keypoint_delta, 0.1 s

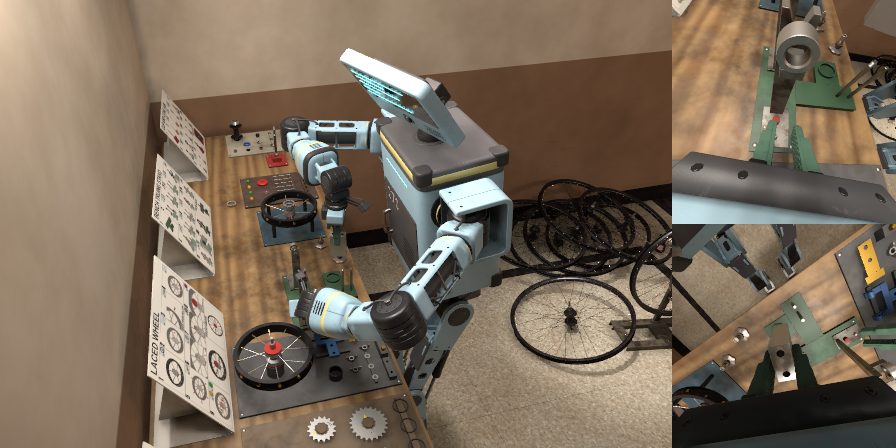R -7 980 1314, 0 100 1, -11 1 -99, 24. L -91 1103 1138, -7 71 70, 99 0 10, 22. Base. Camera 1166, -1 58 82, 100 1 0

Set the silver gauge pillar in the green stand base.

R516492475495500476509500523 L500500500 B500500500
